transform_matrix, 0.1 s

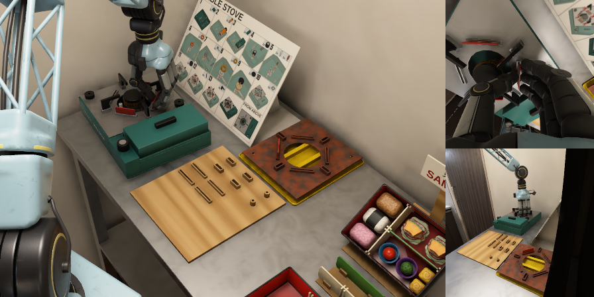R 741 340 102, 0 -5 -100, 36 -93 4, 2, tips 0 -14 176, 30 11 178, 0 11 178, -30 11 178. Camera -116 -457 969, 61 41 -68, 56 -83 1
matrix: 0.933 0.360 0.001 0.741 0.360 -0.932 -0.046 0.340 -0.015 0.044 -0.999 0.102; gripper: 0.002; thumb: 0.000 -0.014 0.176; index: 0.030 0.011 0.178; middle: 0.000 0.011 0.178; ring: -0.030 0.011 0.178

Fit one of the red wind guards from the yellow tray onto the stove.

matrix: 0.933 0.360 0.001 0.741 0.360 -0.932 -0.046 0.340 -0.016 0.044 -0.999 0.102; gripper: 0.006; thumb: 0.000 -0.016 0.176; index: 0.030 0.014 0.178; middle: 0.000 0.014 0.178; ring: -0.030 0.013 0.178
